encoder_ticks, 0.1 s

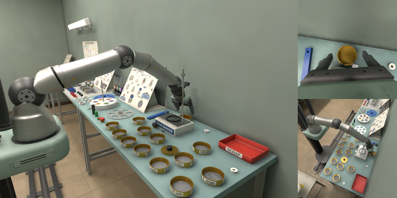R joints 6 69 16 56 -12 27 -9, 835 37 72, 49 12 -87, 25 -97 0, 96. Torso joints 578. Base. Camera 44 -810 500, 51 81 -29, 84 -54 -3
2122,2835,2230,2682,1908,2359,1943,96,578,0,0,2048

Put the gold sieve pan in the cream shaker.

2121,2845,2234,2676,1906,2357,1934,96,578,0,0,2048
